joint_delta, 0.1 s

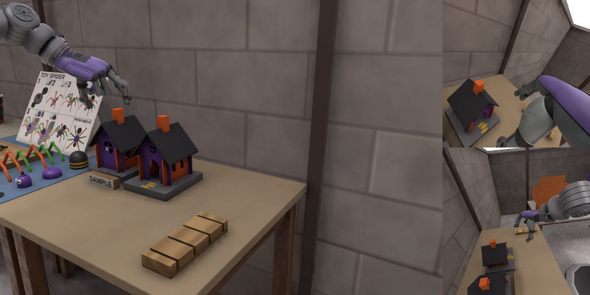R joints 28 94 80 -36 -60 75, 621 -397 1042, 30 -14 -94, 1 -99 15, 79, tips 15 0 122, 24 94 122, 7 95 123, -8 31 78, -18 32 71. Torso joints 673. Base. Camera -149 -780 1192, 94 14 -31, 14 -99 -1

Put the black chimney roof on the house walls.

done
